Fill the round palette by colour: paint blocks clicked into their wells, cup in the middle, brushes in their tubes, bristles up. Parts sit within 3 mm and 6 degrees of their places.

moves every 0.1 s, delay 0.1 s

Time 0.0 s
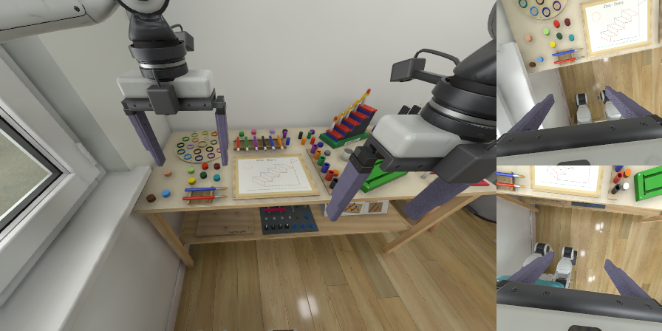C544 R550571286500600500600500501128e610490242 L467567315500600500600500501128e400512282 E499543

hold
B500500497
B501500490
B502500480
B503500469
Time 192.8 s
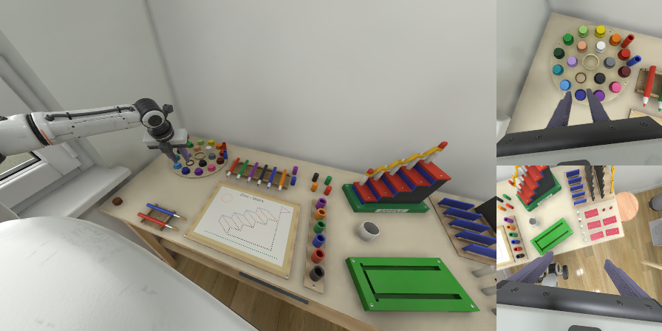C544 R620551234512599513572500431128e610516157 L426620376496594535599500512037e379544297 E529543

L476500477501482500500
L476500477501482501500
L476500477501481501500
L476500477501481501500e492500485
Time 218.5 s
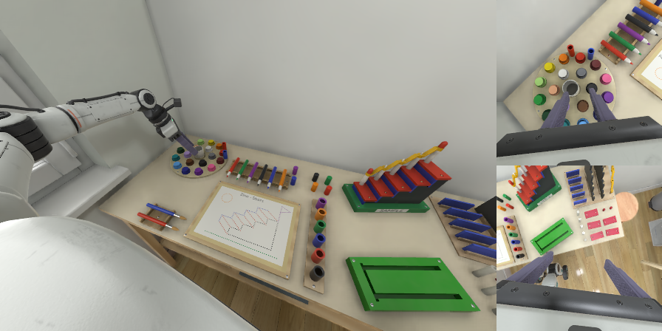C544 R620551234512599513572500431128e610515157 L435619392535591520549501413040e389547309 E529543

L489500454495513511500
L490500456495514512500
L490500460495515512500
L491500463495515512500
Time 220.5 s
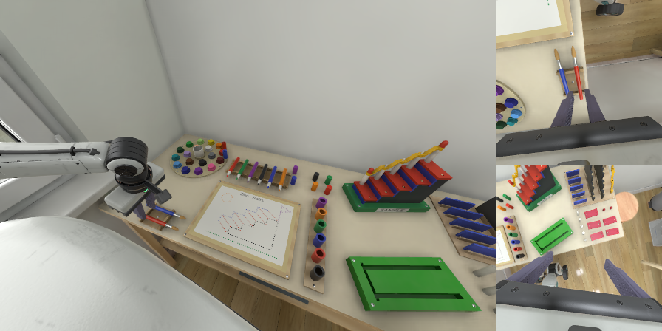C544 R620550234512599513572500431128e610515157 L417621318468594513465501406028e370541282 E529543

hold
hold
L500509500
L500518499
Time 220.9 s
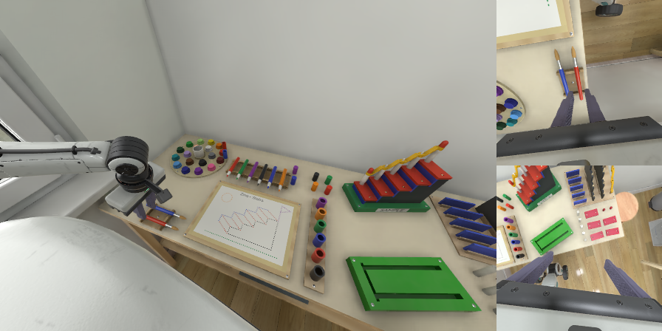C544 R620550234512599513572500431128e610515157 L417621318468594512465500406028e370541283 E529543

L500523499
L500524499
L500519499
L500512500
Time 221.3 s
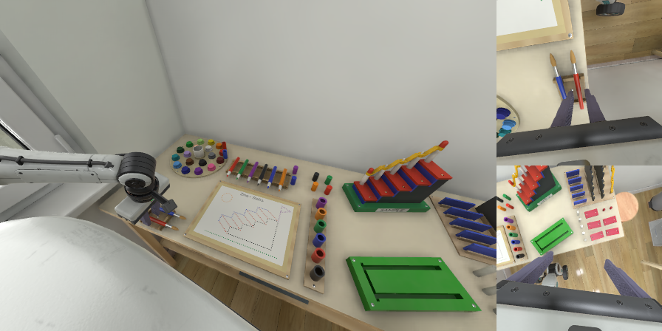C544 R620550234512599513572500431128e610515157 L417631317468594512465500406028e372542286 E529543

L500506500
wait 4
L500500500500500500472
hold
hold
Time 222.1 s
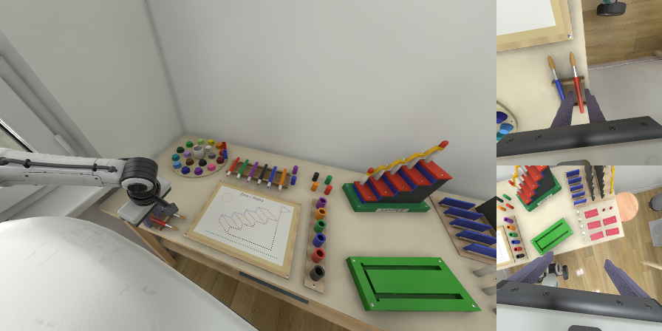C544 R620550234512599513572500431128e610515157 L417633317468594512465500406028e372543287 E529543

hold
hold
hold
L500495500
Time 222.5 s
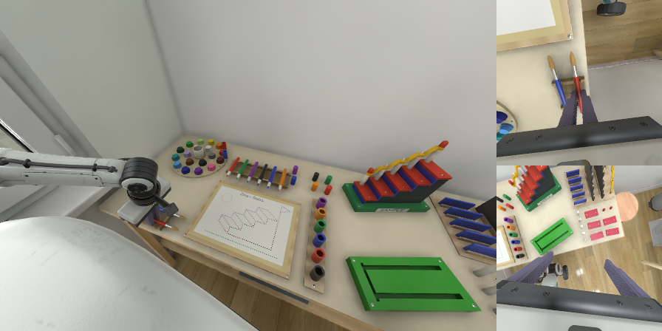C544 R620550234512599513572500431128e610515157 L417633317468594512465500406011e372543287 E529543

L500488500
L501477503500498498500
L503467506498494495500
L507465514497490492500
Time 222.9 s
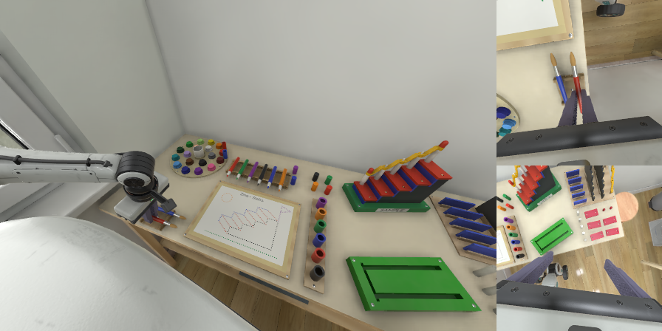C544 R620550234512599513572500431128e610515157 L417628318469594512466501406011e371541284 E529543

L512470524497488489500
L515478530497487488500
L516485532498487487500
L516491531499487487500
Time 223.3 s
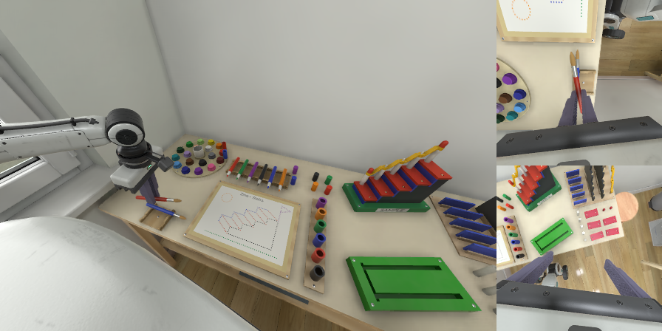C544 R620550234512598513572500431128e610515157 L422615327483599503483500401011e371541284 E529543

L515495530500487487500
L515497530501487487500
L514498529501486487500
L513498527502486487500
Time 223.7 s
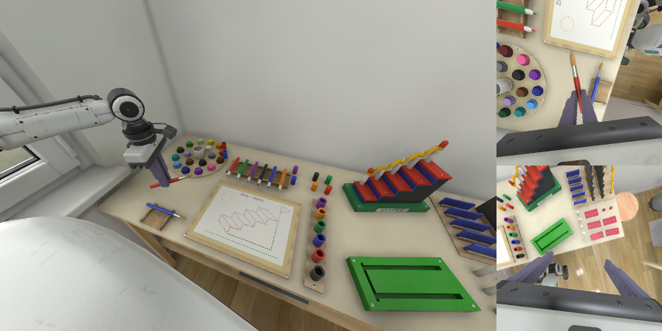C544 R620550234512598513572500431128e610515157 L429612341503600500503500400011e373542288 E529543

L513497526503487487500
L513497526503487487500
L513498525503486487500
L512498525504486488500
